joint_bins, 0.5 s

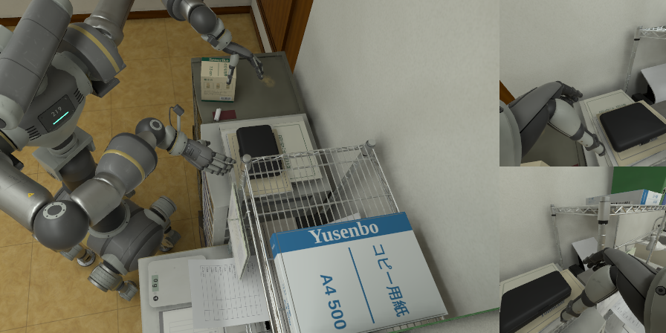R joints 103 6 -102 113 -146 72 -31, 465 203 1282, 24 66 -71, 97 -20 15, 81, tips 13 -10 103, 18 89 104, 3 90 105, -11 90 102, -24 88 86. L joints 63 118 -58 133 72 -46 91, 386 440 1323, 44 -34 -83, -66 -75 -4, 81, tips 13 10 103, 18 -89 104, 3 -89 105, -11 -90 102, -24 -88 86. Torso joints 409. Camera 761 -248 2171, -20 45 -87, 83 55 10

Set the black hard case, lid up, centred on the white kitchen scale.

105 106 131 99 103 127 156 255 128 128 128 128 128 128 128 128 128 128 128 128 128 128 128 126 109 114 124 97 104 217 255 128 128 128 128 128 128 128 128 128 128 128 128 128 128 128 128
